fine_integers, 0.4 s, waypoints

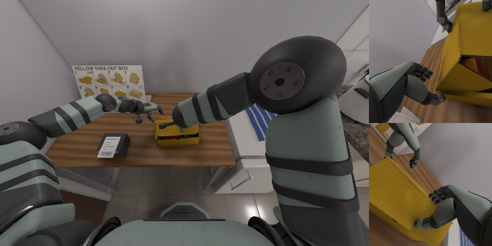R 501 14 156, 6 0 -100, 100 1 6, 63, tips 13 1 104, 18 77 105, 3 78 105, -10 77 102. L 582 154 117, 5 -19 -98, -70 70 -17, 54, tips 13 -7 104, 18 -73 105, 4 -74 105, -10 -73 102. Base. Head 0 52. Camera 130 3 634, 62 0 -79, 0 -100 0
50126,1425,15572,21885,22019,647,6349,1260,132,10417,1753,7729,10509,324,7752,10501,-1043,7715,10243,58157,15415,11681,11782,-28671,3001,5442,1264,-656,10427,1759,-7349,10485,364,-7366,10531,-1043,-7321,10210,0,0,0,-7,9001

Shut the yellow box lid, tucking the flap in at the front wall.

50634,1226,14650,21543,21687,1448,6134,1261,244,10518,1750,7695,10513,317,7636,10519,-1038,7671,10240,61002,15438,6972,8939,-28534,1843,5458,1281,-680,10427,1763,-7260,10484,362,-7278,10531,-1040,-7368,10209,0,-3,4,-18,8971
